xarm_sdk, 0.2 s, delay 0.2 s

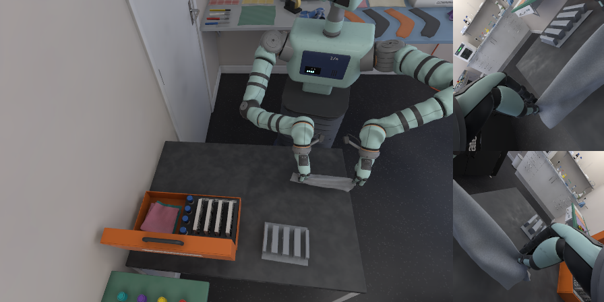R 561 12 111, 0 0 -100, 96 28 1, 0, tips 13 31 105, 17 43 105, 3 41 106. L 520 206 109, -1 0 -100, -99 -12 1, 0, tips 12 -31 105, 19 -41 105, 5 -41 105. Base. Camera 1118 -35 1010, -54 -25 -80, -32 94 -8
right.set_servo_cartesian([560.5, 12.4, 111.5, 179.7, 0.0, 106.2])
right.set_gripper_position(0)
right.move_thumb(12.8, 30.9, 104.7)
right.move_index(17.1, 42.6, 105.5)
right.move_middle(3.3, 40.8, 105.5)
left.set_servo_cartesian([519.9, 206.0, 109.2, 179.5, 0.2, -82.9])
left.set_gripper_position(0)
left.move_thumb(11.9, -31.0, 105.3)
left.move_index(18.6, -40.9, 105.1)
left.move_middle(4.9, -40.9, 105.0)
base.move(0.0, 0.0, 0.0)

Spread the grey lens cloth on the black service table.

right.set_servo_cartesian([562.5, 11.9, 54.0, 182.6, 0.2, 106.2])
right.move_thumb(15.1, 53.0, 95.1)
right.move_index(16.3, 28.2, 98.8)
right.move_middle(4.2, 34.0, 101.8)
left.set_servo_cartesian([521.5, 206.3, 51.6, 176.7, -0.1, -83.1])
left.move_thumb(14.7, -54.5, 95.5)
left.move_index(15.4, -25.4, 98.2)
left.move_middle(4.4, -34.4, 101.5)
